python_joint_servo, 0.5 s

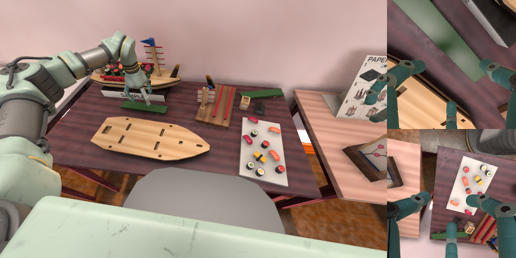R joints 124 69 -91 110 -128 149 95, 371 -383 358, 0 1 -100, 33 94 1, 58, tips 0 -43 147, 29 17 147, -29 17 147. L joints 87 43 -89 74 -125 105 -18, 587 327 119, 1 -1 -100, 96 -27 1, 89, tips 0 55 147, 44 -26 146, -44 -26 146. Torso joints 362. Base. Camera 98 9 587, 58 8 -81, 14 -99 0
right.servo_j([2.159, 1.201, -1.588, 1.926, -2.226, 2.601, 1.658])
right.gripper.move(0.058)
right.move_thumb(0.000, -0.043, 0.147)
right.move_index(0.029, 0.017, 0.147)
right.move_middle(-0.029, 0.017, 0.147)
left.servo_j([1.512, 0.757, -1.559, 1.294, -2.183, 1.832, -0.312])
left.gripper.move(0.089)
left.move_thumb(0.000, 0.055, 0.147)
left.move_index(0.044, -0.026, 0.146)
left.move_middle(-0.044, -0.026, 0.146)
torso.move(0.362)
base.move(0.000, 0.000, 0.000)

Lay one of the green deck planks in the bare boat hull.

right.servo_j([2.181, 1.205, -1.612, 1.921, -2.240, 2.611, 1.642])
right.gripper.move(0.042)
right.move_thumb(0.000, -0.031, 0.146)
right.move_index(0.023, 0.014, 0.145)
right.move_middle(-0.023, 0.014, 0.145)
left.servo_j([1.420, 0.741, -1.523, 1.126, -2.190, 1.740, -0.202])
left.gripper.move(0.091)
left.move_thumb(0.000, 0.054, 0.147)
left.move_index(0.047, -0.027, 0.146)
left.move_middle(-0.047, -0.027, 0.146)
